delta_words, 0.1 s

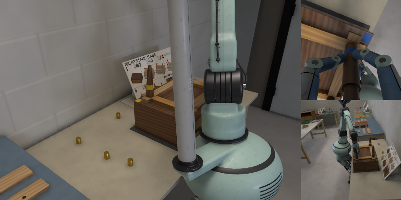R 329 488 1215, 0 100 0, 66 1 -75, 26, tips 0 -20 146, 21 -1 145, -11 20 145. Base. Camera 752, -1 47 88, 100 1 0

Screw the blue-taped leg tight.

R near 2 tipaway 0 open 6t500497500i502504500m495502500 B500500500
